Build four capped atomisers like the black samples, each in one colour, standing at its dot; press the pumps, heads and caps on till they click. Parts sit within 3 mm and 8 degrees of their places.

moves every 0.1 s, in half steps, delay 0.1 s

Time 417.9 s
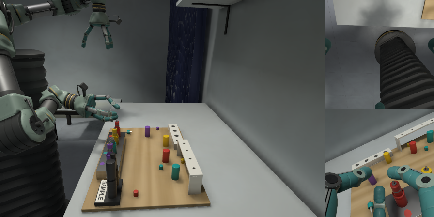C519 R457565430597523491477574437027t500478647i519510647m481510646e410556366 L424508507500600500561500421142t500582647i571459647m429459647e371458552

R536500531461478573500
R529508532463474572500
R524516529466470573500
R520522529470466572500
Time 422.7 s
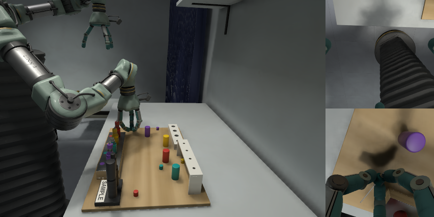C519 R471585442510599504504504400011t500487646i511508646m488507645e434546380 L424508507500600500561500421142t500582647i571459647m429459647e371458552

R549446460512490465500
R542456469510492470500e500470444
R538458477509492473500e532410417
R540458476509492473500e562338393
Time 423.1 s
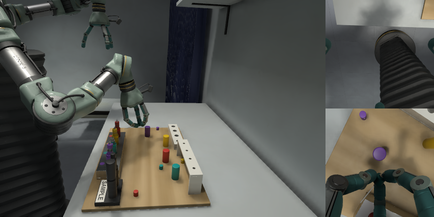C519 R480577436528595512511510401011t500487646i511508646m488507645e430545372 L424508507500600500561500421142t500582647i571459647m429459647e371458552

R544456468510492470500e567298389
R548454458511490468500e550296402
R550454451512490465500e528320421
R555444443516490458500i483486488m517489490e497356426
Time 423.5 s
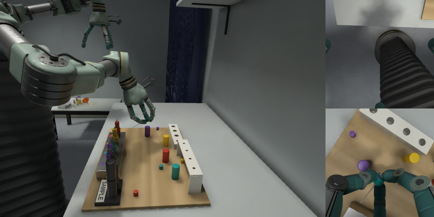C519 R488571432542589518517512402011t500487646i511508646m488507645e439519356 L424508507500600500561500421142t500582647i571459647m429459647e371458552

R563432431518488446500e473380425
R549430426518486440500
R519438426515486439500
R489448431514486441500
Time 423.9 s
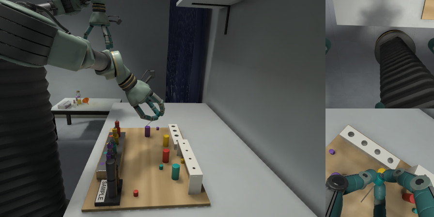C519 R498561422563572527526513404011t500487646i511507646m488507646e437498344 L424508507500600500561500421142t500582647i571459647m429459647e371458552

R456460435512488446500
R424470437510488449500
R399480438511490451500
R379484435512490448500
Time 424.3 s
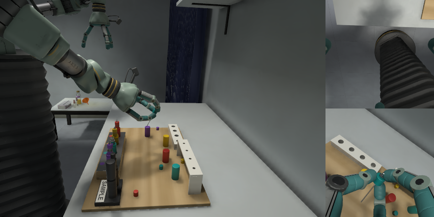C519 R492555411579550534535509407011t500487646i511507646m488507646e430485336 L424508507500600500561500421142t500582647i571459647m429459647e371458552

R366484436514492447500
R361484433513492446500
R367484437512494448500
R388486449510496458500
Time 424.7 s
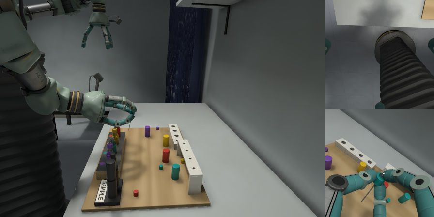C519 R473553401588526540540504408011t500487646i511507646m488507646e428482334 L424508507500600500561500421142t500582647i571459647m429459647e371458552

R417488463507496467500
R449492479
hold
hold
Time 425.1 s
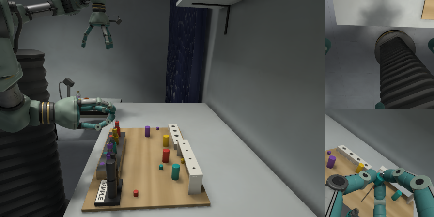C519 R461552395590510542542500409011t500487646i511507646m488507646e427489334 L424508507500600500561500421142t500582647i571459647m429459647e371458552

hold
Ri483485488m516489489
hold
hold
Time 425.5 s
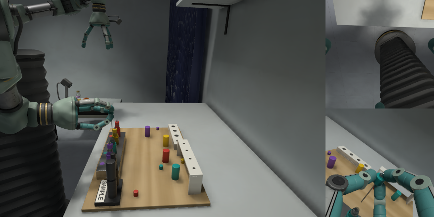C519 R460552395590509542542500409011t500486646i512507646m488507646e427490334 L424508507500600500561500421142t500582647i571459647m429459647e371458552

R498502501
R498508501498502501500
R498512501
R496512501496500501500
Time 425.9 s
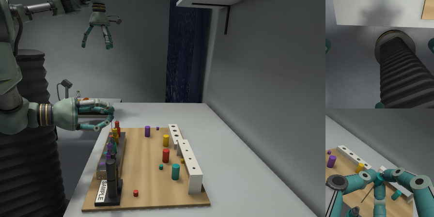C519 R460552395590509542542500409011t500486646i512507646m488507645e427490334 L424508507500600500561500421142t500582647i571459647m429459647e371458552

R496512501
R496514500496500501500
R496514500
R496514500
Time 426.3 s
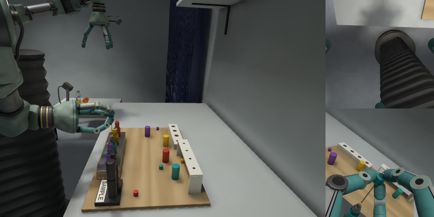C519 R460555395590510542542499409011t500486646i512507646m488507645e427492334 L424508507500600500561500421142t500582647i571459647m429459647e371458552

R498512501
R498512501
R498512501
R496512500
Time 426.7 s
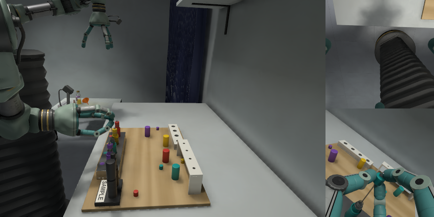C519 R460557395590511541542498409011t500486646i512507646m488507645e427494334 L424508507500600500561500421142t500582647i571459647m429459647e371458552

R496512500i483485488m515488490
R496512500
R498512501
R498512501
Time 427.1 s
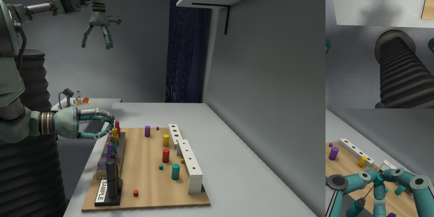C519 R460560395590511541542499409011t500486647i512507646m488506645e427496335 L424508507500600500561500421142t500582647i571459647m429459647e371458552

R498512501
R496512501
R496514500
R496512500
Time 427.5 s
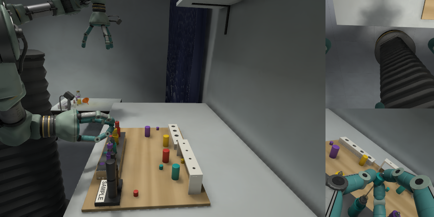C519 R460562395590511541542499409011t500486647i512507646m488506645e427498335 L424508507500600500561500421142t500582647i571459647m429459647e371458552

R497512499
R498512501
R498512501
R496512501
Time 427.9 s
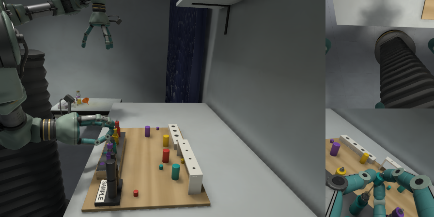C519 R460564395590511541542498409011t500486647i512507646m488506645e427500335 L424508507500600500561500421142t500582647i571459647m429459647e371458552

R496512501
R496512500
R497512499
R497512499
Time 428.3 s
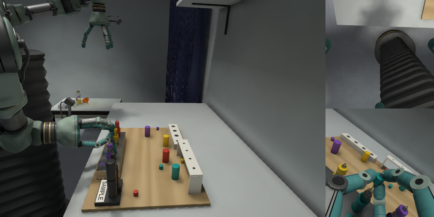C519 R460567395590511541542498409011t500486647i512507646m488506645e426502336 L424508507500600500561500421142t500582647i571459647m429459647e371458552

R498508501
hold
hold
hold
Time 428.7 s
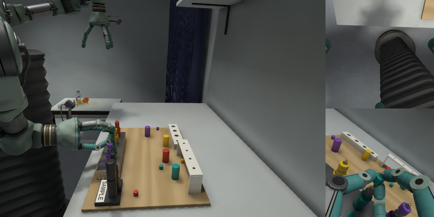C519 R460568395590511541542498409011t500486647i512507646m488506645e426504336 L424508507500600500561500421142t500582647i571459647m429459647e371458552

R497496499t500514493i486489491m512491493
R499496496t500506498i495495497m505496498
R497496493t500499500i501500500m499500500
R495496491t500498500i502501500m499501500
R489494489t500497499i503501499m498501499
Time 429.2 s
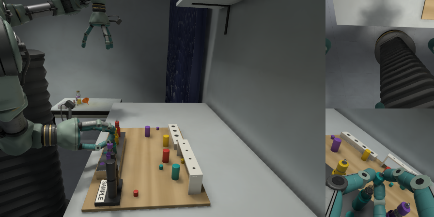C519 R460568394590511541542499409014t500484647i513508646m487507646e426504336 L424508507500600500561500421142t500582647i571459647m429459647e371458552

R481490490t500497499i503502499m497502499
R472484487t500494499i505503500m494503500
R465474488t500496500m496503501
R473464491501500502500m497502501
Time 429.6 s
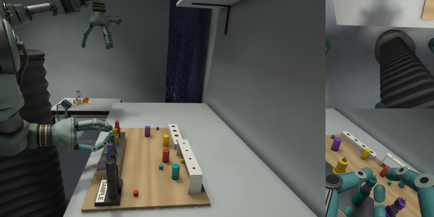C519 R458567392590511541542498409024t500479646i517510646m483509646e426503335 L424508507500600500561500421142t500582647i571459647m429459647e371458552

R491456499500500506500
R524450517503502525500
R552450536504506544500
R571460550506510560500
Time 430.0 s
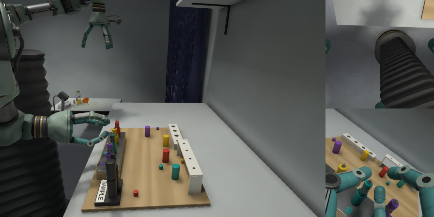C519 R458561392590516541541502409027t500478647i518511646m481511646e426497334 L424508507500600500561500421142t500582647i571459647m429459647e371458552

R576474559507512570500
R569486562507516574500
R556492562507518574500
R535494559506520571500
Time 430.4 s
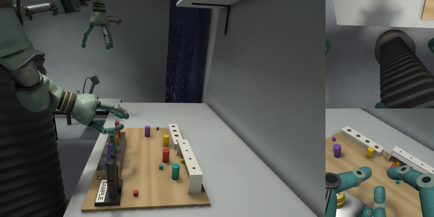C519 R470559400582546535530517406027t500478647i519511646m481511646e427480334 L424508507500600500561500421142t500582647i571459647m429459647e371458552

R520496557504520567500
R503498552503522565500
R491500550500524562500
R482502548500528562500
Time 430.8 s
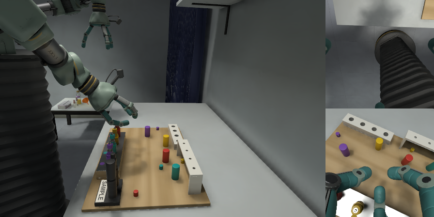C519 R474560408565571528511527404027t500478647i519511646m481511646e428477335 L424508507500600500561500421142t500582647i571459647m429459647e371458552

R469502548496530563500
R460504547493534565500
R450506549489536566500
R445506551487536567500
